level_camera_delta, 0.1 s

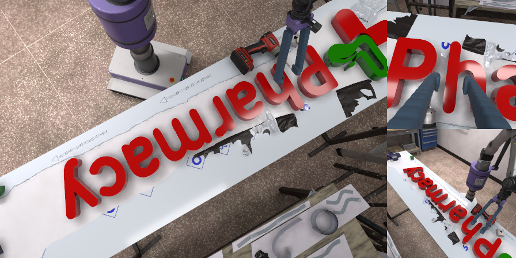R 427 1101 449, 17 93 -33, -88 0 -47, 66. Camera 2131, 0 98 18, 100 0 0

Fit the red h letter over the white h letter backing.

R493468511500500500510
